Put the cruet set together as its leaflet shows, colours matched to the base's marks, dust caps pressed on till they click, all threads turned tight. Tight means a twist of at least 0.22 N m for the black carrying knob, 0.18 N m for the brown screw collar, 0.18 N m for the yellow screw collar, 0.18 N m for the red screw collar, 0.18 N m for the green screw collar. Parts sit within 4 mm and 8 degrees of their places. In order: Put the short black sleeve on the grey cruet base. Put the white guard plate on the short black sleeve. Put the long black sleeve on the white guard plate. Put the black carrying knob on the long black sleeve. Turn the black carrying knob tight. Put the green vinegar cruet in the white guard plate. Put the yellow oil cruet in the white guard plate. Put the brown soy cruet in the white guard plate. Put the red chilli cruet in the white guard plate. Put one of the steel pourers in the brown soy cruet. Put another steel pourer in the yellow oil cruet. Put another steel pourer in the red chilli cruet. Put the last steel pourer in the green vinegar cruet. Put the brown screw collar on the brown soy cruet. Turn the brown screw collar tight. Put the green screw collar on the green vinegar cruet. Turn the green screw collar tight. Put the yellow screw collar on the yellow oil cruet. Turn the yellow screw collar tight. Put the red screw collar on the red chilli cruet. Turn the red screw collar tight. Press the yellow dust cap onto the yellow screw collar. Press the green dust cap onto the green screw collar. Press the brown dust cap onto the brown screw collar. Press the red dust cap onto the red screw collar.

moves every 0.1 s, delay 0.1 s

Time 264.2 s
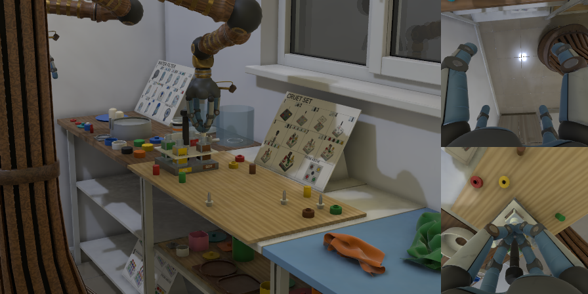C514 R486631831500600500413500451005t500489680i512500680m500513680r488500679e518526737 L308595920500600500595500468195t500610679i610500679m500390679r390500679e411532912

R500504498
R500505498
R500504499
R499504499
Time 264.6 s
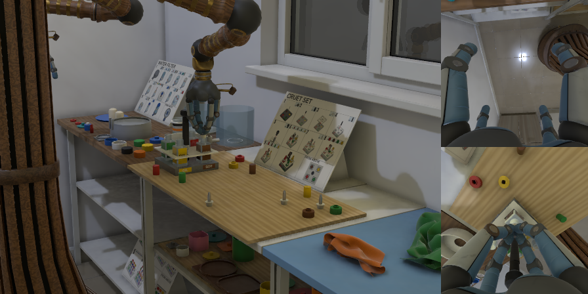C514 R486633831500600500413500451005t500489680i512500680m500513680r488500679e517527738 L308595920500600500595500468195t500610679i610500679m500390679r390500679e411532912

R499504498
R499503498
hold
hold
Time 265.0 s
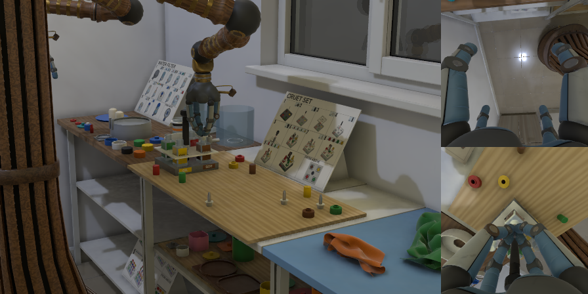C514 R486634831500600500413500451004t500489680i512500679m500513680r488500679e517528738 L308595920500600500595500468195t500610679i610500679m500390679r390500679e411532912

R500499499
hold
hold
hold
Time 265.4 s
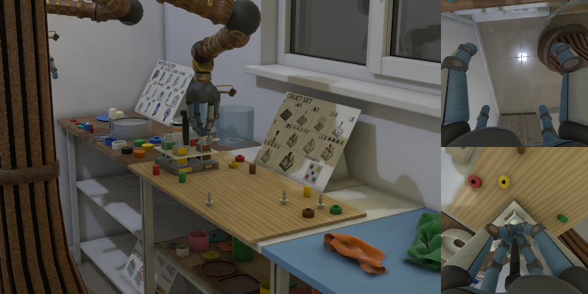C514 R486634831500600500413500451004t500489680i512500680m500513680r488500679e517528738 L308595920500600500595500468195t500610679i610500679m500390679r390500679e411532912

R499500498t501510495i486500492m502486492r511500493
Rt500504498i493500497m501493497r505500497
Rt500499500i501500500m500501500r499500500
hold
Rt500499500i502500500m500502500r499500500
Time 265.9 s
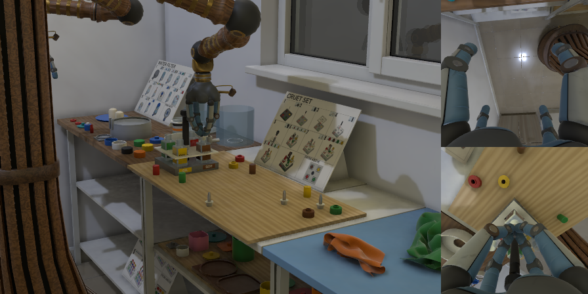C514 R486634831500600500413500451007t500488680i514500680m500514680r486500679e517528738 L308595920500600500595500468195t500610679i610500679m500390679r390500679e411532912

Rt500498500i502500500m500502500r498500500
Rt500496499i504500499m500504499r496500499
Rt500490499i508500499m500508499r491500500
Rt500492499i507500499m500506499r493500500
Rt500495500i505500500
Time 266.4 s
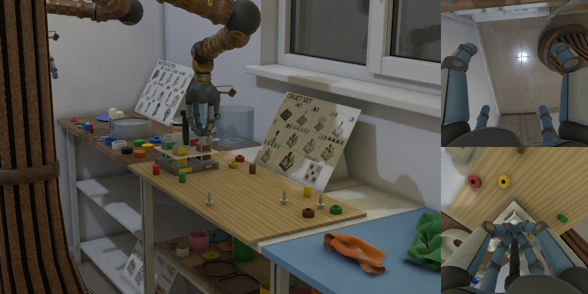C514 R486634831500600500413500451016t500483679i517500679m500518679r483500678e517528738 L308595920500600500595500468195t500610679i610500679m500390679r390500679e411532912

hold
hold
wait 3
R500494499
R500486498
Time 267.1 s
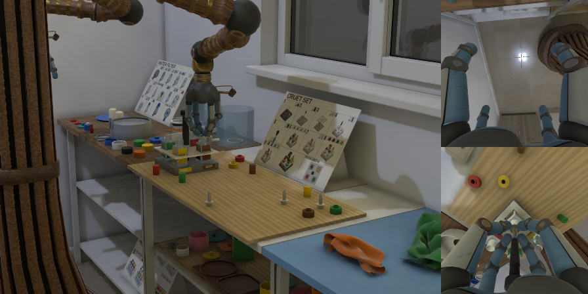C514 R486634831500600500413500451025t500478679i522500679m500522679r478500679e517528738 L308595920500600500595500468195t500610679i610500679m500390679r390500679e411532912

R500480496
R500478493
R501484480
R502492462
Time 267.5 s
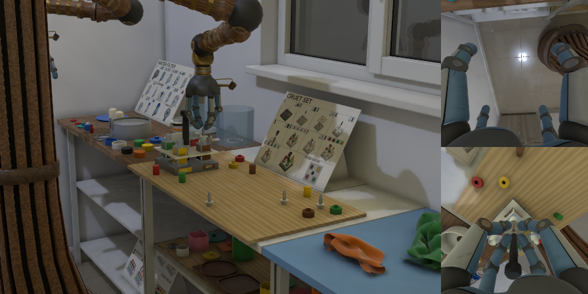C514 R486626830500600500413500451025t500478679i522500679m500522679r478500679e519524736 L308595920500600500595500468195t500610679i610500679m500390679r390500679e411532912

R503499450e504494458
R504503445e502493454
R504506444e499495452
R503507445e497494452
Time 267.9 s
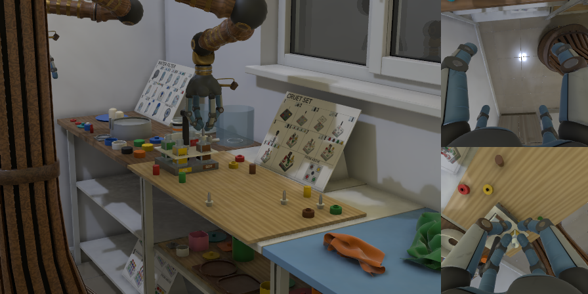C514 R487625810500600501413501451025t500478679i522500679m500522679r478500679e520521717 L308595920500600500595500468195t500610679i610500679m500390679r390500679e411532912

R503508445
R504508445
R504508444
R503508444
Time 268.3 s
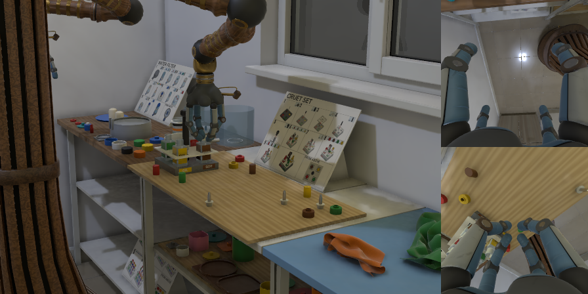C514 R489629786500600501413501451025t500478679i522500679m500522679r478500679e518518694 L308595920500600500595500468195t500610679i610500679m500390679r390500679e411532912

R504508444
R504508445499500500500
R504509445
R503510446
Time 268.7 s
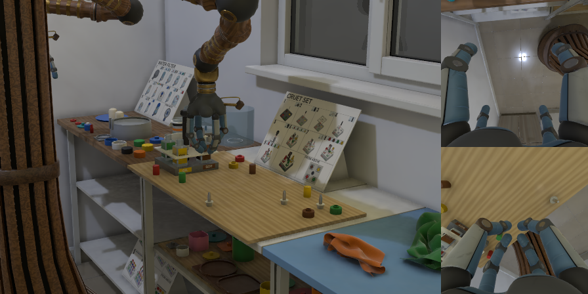C514 R491633762500600501413500451025t500478679i522500679m500522679r478500679e511512672 L308595920500600500595500468195t500610679i610500679m500390679r390500679e411532912

R503512447
R503516448e478490466
R503520455e473505467
R502524465e466524468
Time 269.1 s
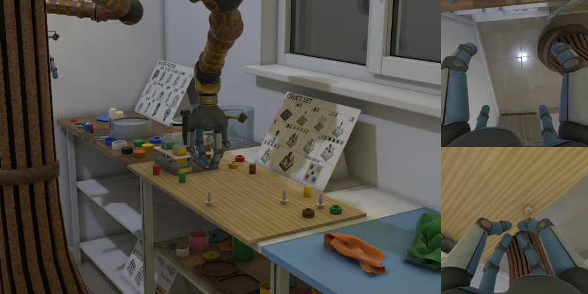C514 R492637741500600500413500451025t500478679i522500679m500522679r478500679e501506655 L308595920500600500595500468195t500610679i610500679m500390679r390500679e411532912

R500524479e468533476
R499521492e481528490
R500514499e494516500
R500506500
